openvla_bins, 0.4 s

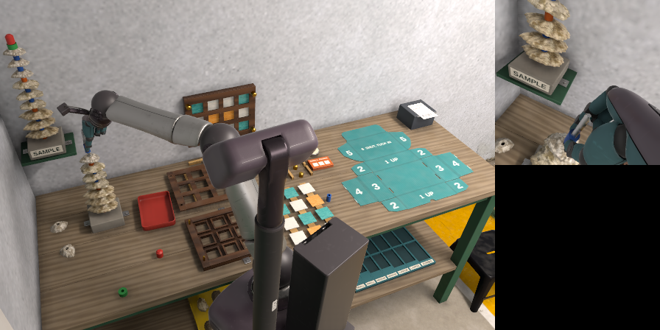R -490 -61 1361, -29 80 52, -38 -59 71, 2, tips 16 35 124, 17 59 126, 7 45 62, -10 43 56, -22 41 51. Base. Camera 1152, 1 -77 -64

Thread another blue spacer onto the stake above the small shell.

127 132 131 128 128 128 0 129 128 128 128 128 128 128 128 128 128 128 128 128 128 128 128 128 128
